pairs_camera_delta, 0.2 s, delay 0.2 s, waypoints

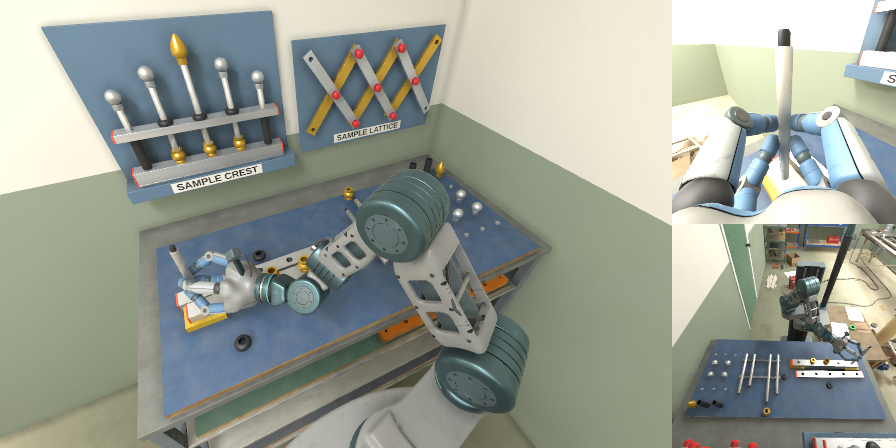R -306 123 646, -97 -3 23, 23 6 97, 21, tips 0 -19 156, 20 0 156, 0 21 157, -19 0 157. Base. Head -25 43. Camera 684, 0 -73 -68

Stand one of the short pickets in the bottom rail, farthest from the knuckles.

position x=+1 y=+8 z=+8 rotation rx=+0.0 ry=+0.0 rz=+0.0 grip=-14 thumb thumb_x=+0 thumb_y=+20 thumb_z=-10 index index_x=-33 index_y=+0 index_z=-22 middle middle_x=+1 middle_y=-34 middle_z=-22 ring ring_x=+33 ring_y=+0 ring_z=-22 | base forward=+0 left=+0 turn_left=+0.0
